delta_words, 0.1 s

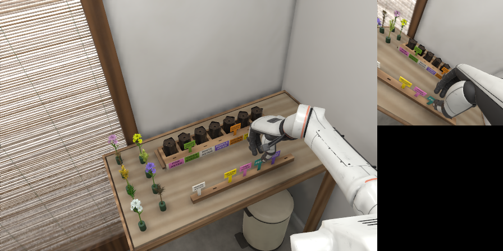R 189 794 681, -2 100 3, -40 -3 92, 15, tips 21 48 176, 34 85 178, 9 85 178, -14 57 94, -31 55 84. Base. Camera 918, -5 68 73, 100 8 0

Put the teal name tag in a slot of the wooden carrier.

R right 0 tipnear 1 open 1t500500500i500500500m500500500r500500499l501500499 B500500500
